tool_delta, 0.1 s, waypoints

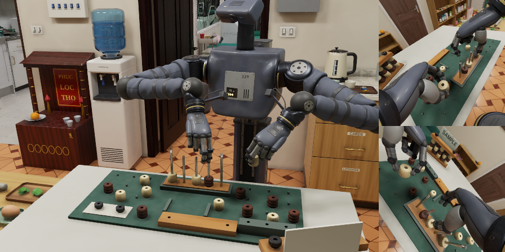R 38 491 1060, 0 100 0, 17 0 -99, 48, tips 15 15 124, 24 78 125, 6 78 126, -10 40 65, -22 40 58. L 195 489 1034, -29 91 28, 69 0 72, 25, tips 15 -27 124, 24 -66 125, 6 -67 125, -10 -40 60, -21 -40 54. Base. Camera 630, -1 35 94, 100 2 0

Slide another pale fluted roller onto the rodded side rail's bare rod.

R419496460500500509499t500500500i500500500m500500500r500500502l500500501 L572451461512501470486t501486497i499508498m500507498r500498497l500498497 B500500500
